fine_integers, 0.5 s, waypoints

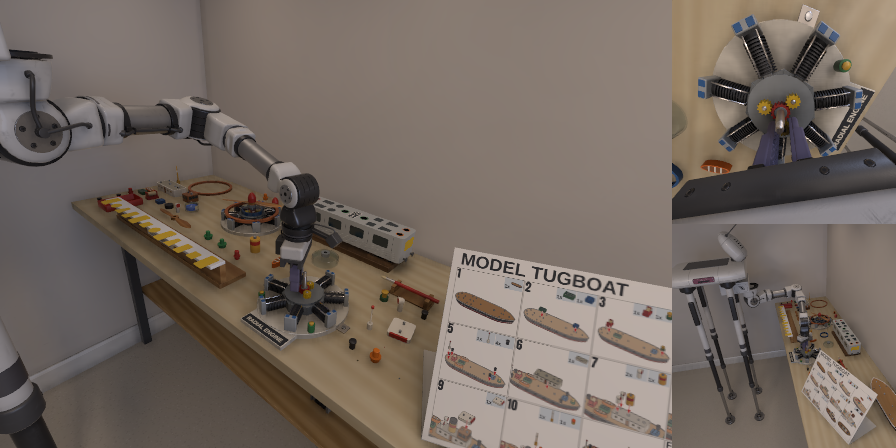R 585 -276 60, 0 0 -100, -86 -50 0, 15. Base. Camera 120 -696 501, 75 52 -41, 60 -80 8
58453,-27554,6044,27215,-15628,-3,1527,0,0,0

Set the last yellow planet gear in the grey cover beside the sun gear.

58436,-27558,5222,27221,-15634,10,918,23,-10,2
